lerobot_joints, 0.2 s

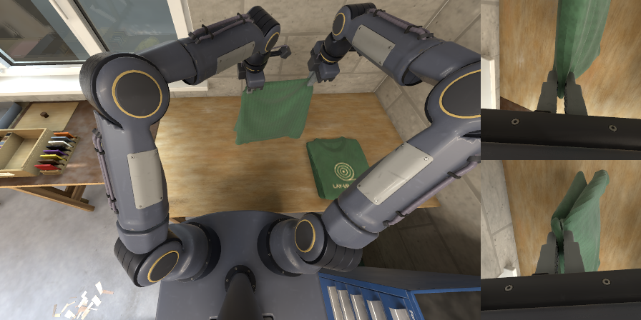R joints 12 25 18 75 -28 64 -89, 583 -280 1170, 33 4 -94, -93 -12 -33, 7. L joints -36 45 6 64 -36 73 -34, 553 -57 1171, 33 5 -94, -93 -13 -34, 8. Torso joints 589. Base. Head -2 61. Camera 39 -4 1584, 48 -2 -88, -4 -100 0
{"right_j1.pos": 11.8, "right_j2.pos": 24.9, "right_j3.pos": 18.0, "right_j4.pos": 75.2, "right_j5.pos": -28.0, "right_j6.pos": 63.8, "right_j7.pos": -88.9, "right_grip.pos": 6, "left_j1.pos": -35.8, "left_j2.pos": 45.0, "left_j3.pos": 5.7, "left_j4.pos": 64.3, "left_j5.pos": -35.5, "left_j6.pos": 72.9, "left_j7.pos": -34.1, "left_grip.pos": 7, "t1.pos": 588.5, "forward.pos": 0.0, "left.pos": 0.0, "turn_left.pos": 0.0, "pan.pos": -2.4, "tilt.pos": 60.9}

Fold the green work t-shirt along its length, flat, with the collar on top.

{"right_j1.pos": 11.9, "right_j2.pos": 21.3, "right_j3.pos": 16.6, "right_j4.pos": 80.2, "right_j5.pos": -28.4, "right_j6.pos": 61.6, "right_j7.pos": -83.7, "right_grip.pos": 5, "left_j1.pos": -35.0, "left_j2.pos": 44.5, "left_j3.pos": 7.1, "left_j4.pos": 65.5, "left_j5.pos": -36.1, "left_j6.pos": 70.5, "left_j7.pos": -38.6, "left_grip.pos": 5, "t1.pos": 588.6, "forward.pos": 0.0, "left.pos": 0.1, "turn_left.pos": 0.0, "pan.pos": -2.5, "tilt.pos": 60.9}
